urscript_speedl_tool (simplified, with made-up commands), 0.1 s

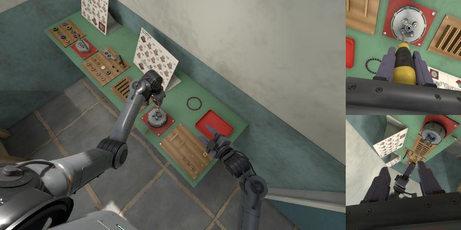R 153 704 208, -38 54 75, -44 61 -66, 52. L -89 791 419, 0 100 -1, -80 0 60, 31. Base. Head 31 67. Camera 1837, 0 92 39, 100 0 0

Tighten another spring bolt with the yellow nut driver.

right: speedl(in_tool([0.000, 0.000, 0.000, 0.00, 0.00, 0.00]), a=5)
right: rq_move(115)
left: speedl(in_tool([0.016, 0.027, -0.009, -0.02, -0.07, -2.03]), a=5)
left: rq_move(255)
set_base([0.000, 0.000, 0.00])
set_head([0.00, 0.00])
